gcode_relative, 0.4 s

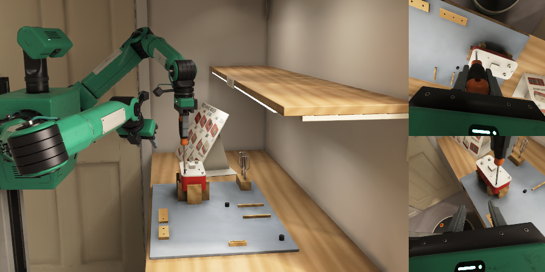R 419 -96 253, 20 74 -64, 96 -27 -1, 46. L 533 21 265, -1 1 -100, -24 97 1, 33. Base. Camera 595 -1499 577, 0 98 -21, 100 -1 -1

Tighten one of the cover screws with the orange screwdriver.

T2 G91 G1 X0.7 Y-0.2 Z0.0 A-0.2 B0.1 C-51.6 S22.7
